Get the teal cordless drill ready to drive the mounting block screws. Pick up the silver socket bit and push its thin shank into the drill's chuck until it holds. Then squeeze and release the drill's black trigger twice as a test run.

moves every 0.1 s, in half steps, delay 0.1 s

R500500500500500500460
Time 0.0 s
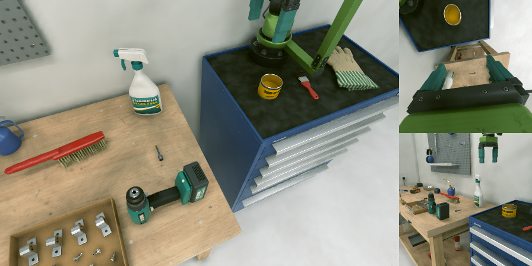C555 R543574377500600500539500408094e576516448

R488512495500496500460
R471528488500490500460
R453548481502484500500
R438562474502478502500
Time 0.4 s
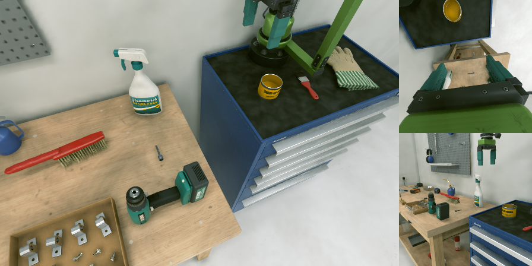C555 R540577376500600500542500409093e575516446

R432570471502474502463
R430572471502474502500
R430572471500472502500
R430572469500470502500
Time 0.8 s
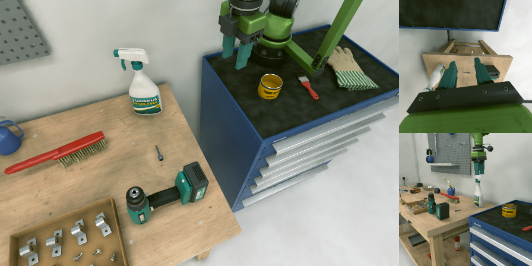C555 R524594369499600503560503420042e567519434

R430572469502470502500
R430572469502470504500
R430572469502468504500
R430572469502464502500
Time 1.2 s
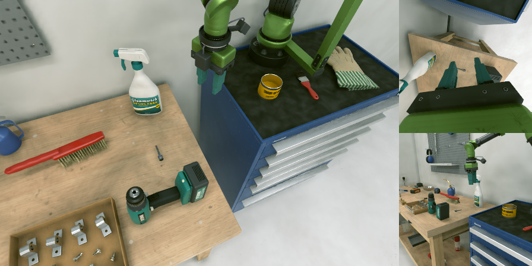C555 R511608363498600504574504433042e556527422

R432572471502464502500
R436570470500464504500
R440566472500462504500
R442562474502462502500
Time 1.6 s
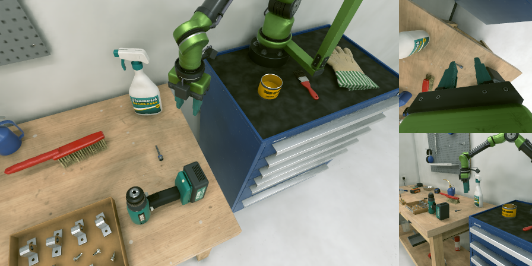C555 R495625356495600505591507459042e544539412

R448558474502462502500
R452554477502464502500
R458550479502464504500
R463546481502464504500
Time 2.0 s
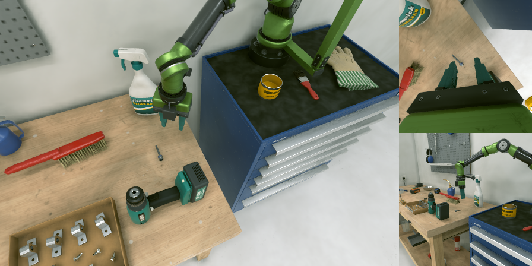C555 R485636352493600506598508482042e535552405

R467542482502462502500
R471538484502464502500
R477534486502464502500
R481530487502464502500
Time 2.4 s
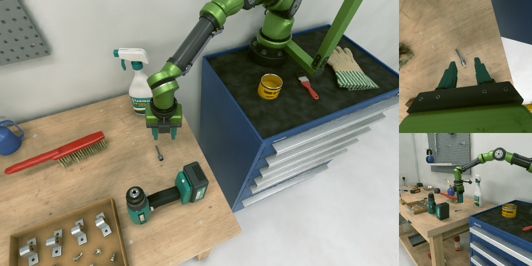C555 R477647348490599505599509513042e530563402

R485526491502468504500
R491518493500474502500
R496512494500480502500
R496510496500488502500
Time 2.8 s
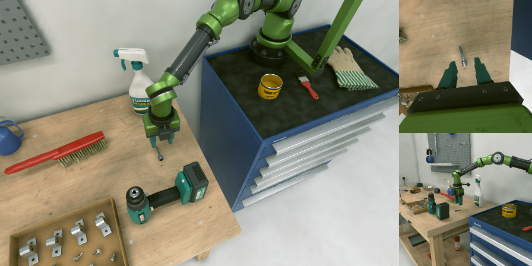C555 R475652346488599504593510535042e528569401

R498510498500494500500
hold
hold
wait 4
R494514496502500500481
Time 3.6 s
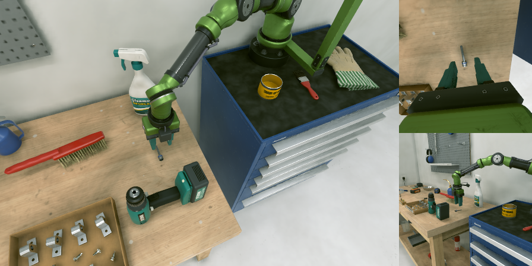C555 R474653345487599503591511539042e528570401

R489530493
R491542489
R493546484
R497540484
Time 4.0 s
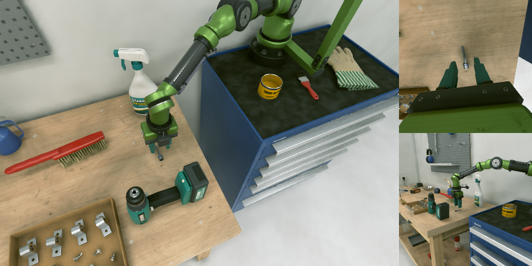C555 R473659344487599505592510539032e527578399

R499530488
R499520492
R500514496
hold
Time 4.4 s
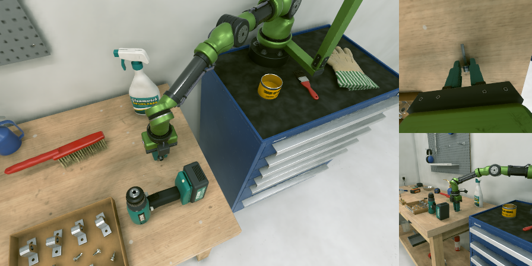C555 R472666341487599504591510539023e527587397

R500502498
R500500498498500500477
hold
R500498500
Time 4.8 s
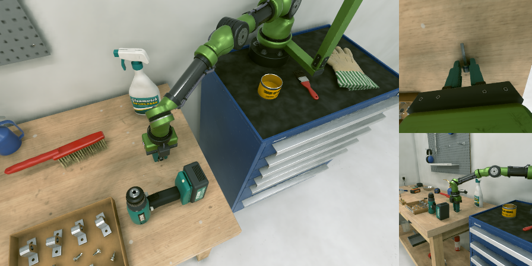C555 R472667341487599504591510539023e527588397

hold
hold
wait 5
R500476498
R500448496496502500500
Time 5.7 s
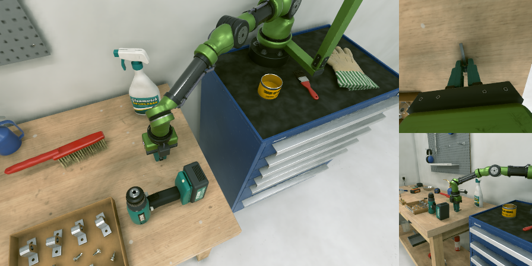C555 R472666341487599504591510539015e527587397

R499420490486506499500
R499404484476510498500
R498398474470514498500
R500400466468514498500
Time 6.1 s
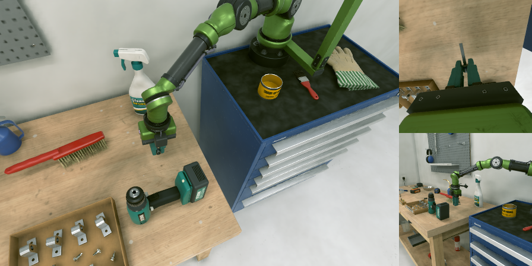C555 R472654339487599497593513535015e527573400

R501404460468514498500
R503408454468514498500
R502416448466516496500
R502424446466516496500
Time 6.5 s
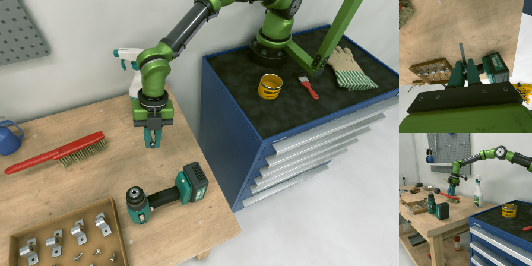C555 R473630330487595472596519520015e528560406

R502432444468514498500
R504440440468514498500
R504446440466514498500
R502454442466514500500
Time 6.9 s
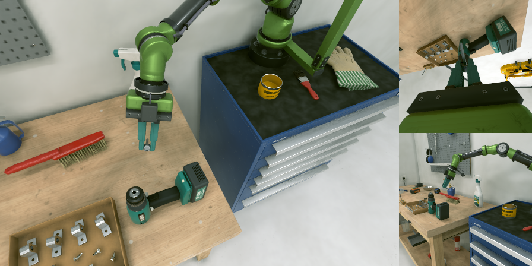C555 R473615318485586451598520503015e528557408

R500464444466516498500
R500474446466516498500
R498484448468514498500
R497492452468514498500
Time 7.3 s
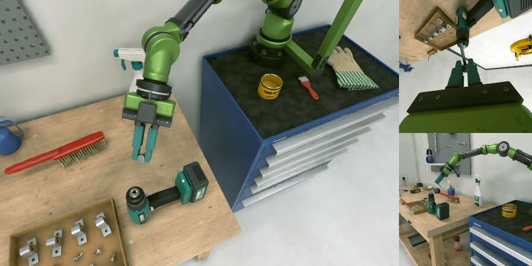C555 R473607307479573435598518489015e529556408

R495502460466514498500
R496510466466514498500
R492516476472512500500
R493518484480510499500
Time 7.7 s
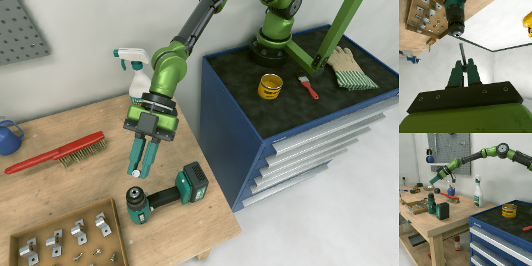C555 R473606297473556422596512475015e527559408

R493516490488506499500
R495516492496502500500
R498510494
hold
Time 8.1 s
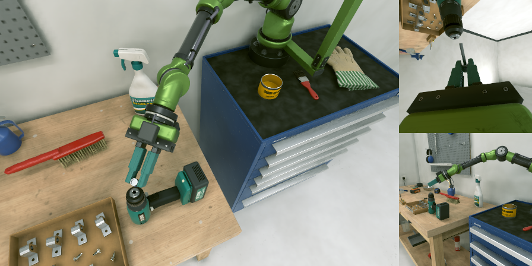C555 R471610294468545417594507467015e525563408

hold
hold
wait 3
R488502497492500503500
R476506496486498503500
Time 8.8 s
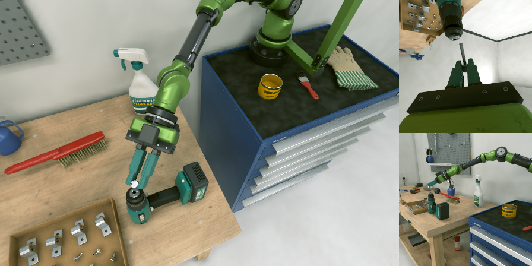C555 R471611293468545417594508468015e525563407

R478508500486498503500
R488506501488500503500
R496508500
R498510500
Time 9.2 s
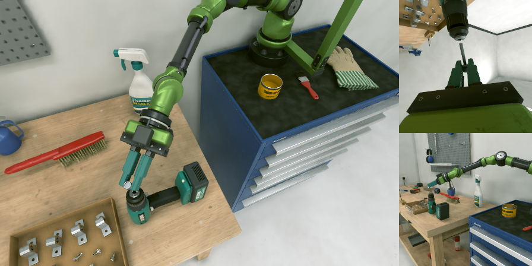C555 R467612293468537413594507468015e519570410

R500508498
R500504498
R500502498498500500500
R498504498496500500500
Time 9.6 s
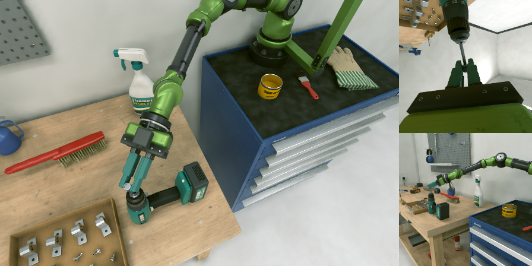C555 R467614293467536413594507468015e519572410

R500504502490498503500
R502504506484498505500
R503502508480498507500
R505502508478498508500
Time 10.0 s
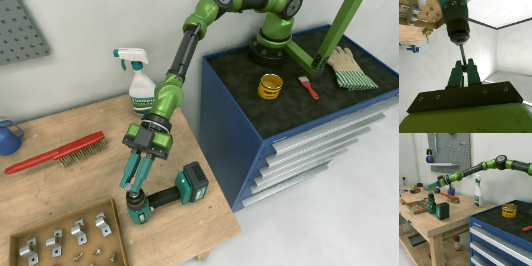C555 R467615293467529410594506468015e515577414

R503504508476498508500
R503504508478498508500
R500502506
R500502502496500500500
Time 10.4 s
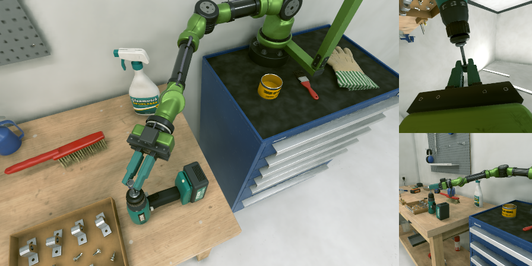C555 R468615295467512406594507468015e508592422

hold
hold
R500510500
R500516502
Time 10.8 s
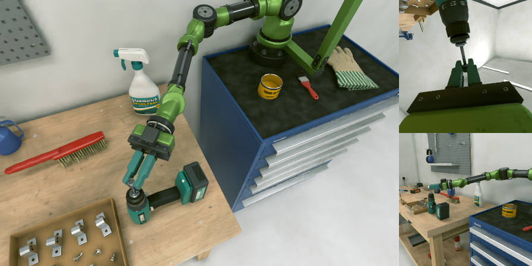C555 R468615295467510406594506468015e508595422

R500522502
R500526502502500500514
R500512500502500500510
R500504498
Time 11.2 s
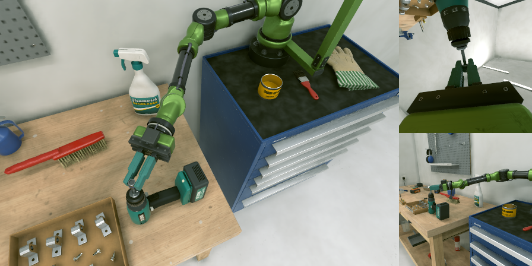C555 R468616295467509406594506467015e508597423

R498502498
hold
hold
hold
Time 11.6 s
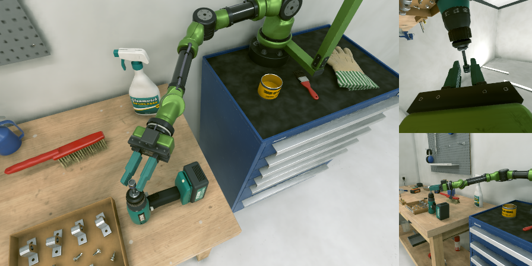C555 R467617295467510406594507467025e508597422

hold
hold
R504478500
R504458502
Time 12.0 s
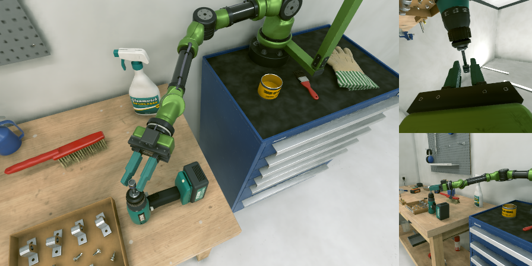C555 R468616295467510406594507468025e508597422

R502458504
R502468504500500500475
R502480502
R500492502
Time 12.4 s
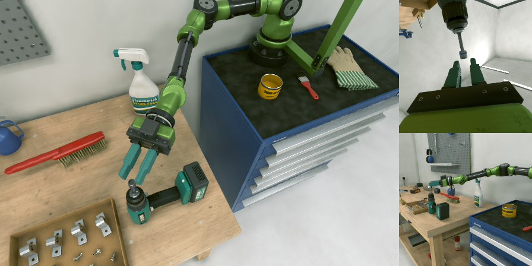C555 R468608296467510406594506468024e508588423

hold
R500502500
R500504500
R500506500
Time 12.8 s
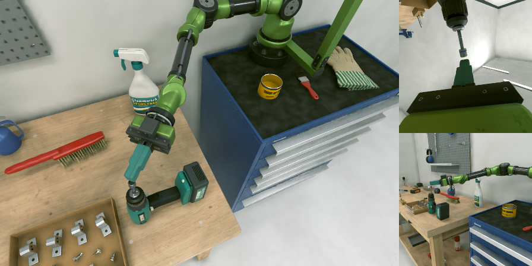C555 R468608296467510406594506468000e508587423

R498508500
R498510498
R500514500
R502518502
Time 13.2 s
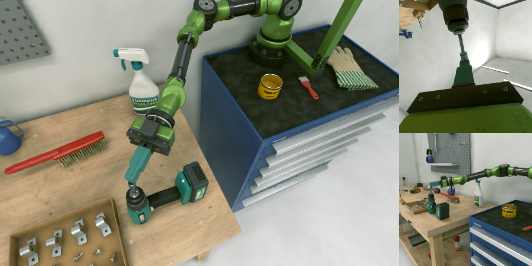C555 R468609296467510406594507468000e508589423

R502524504
R502532504
R500538502
R500544500
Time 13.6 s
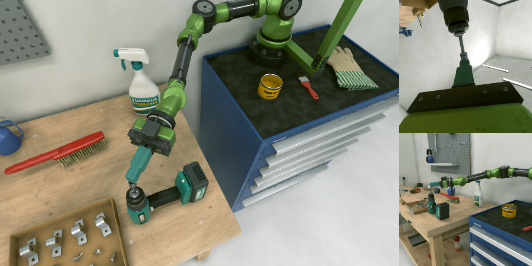C555 R468610296467507406594507467000e507592424

hold
R502532500
R502532502508498495500
hold
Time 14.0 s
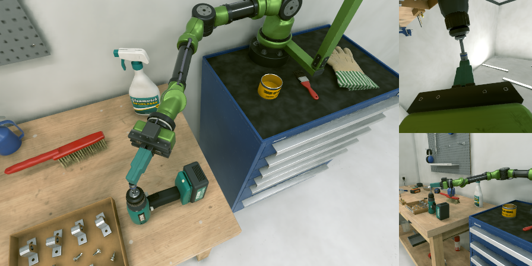C555 R468612296467507406594507467000e507594424

hold
R502518496
R500504494
R500492496
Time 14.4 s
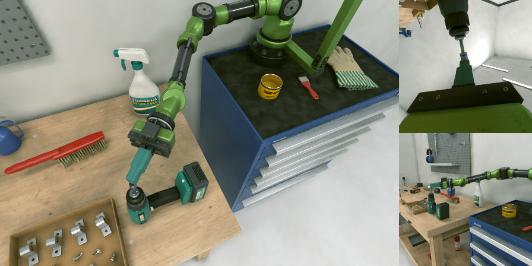C555 R468612296467508406594507468000e507594424

R502484502
R507482514506500498500
R512488523510500495500
R518498527518496493500
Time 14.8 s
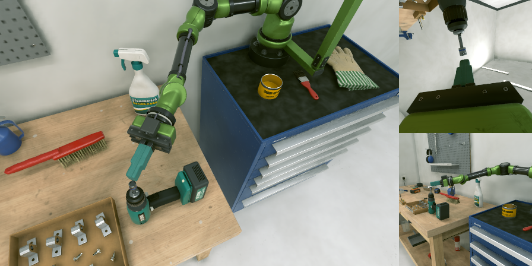C555 R469609298468512406595506468000e508587424

R522506525525494488500
R521514521531496486500
R521522515531496486500
R521530509531494486500
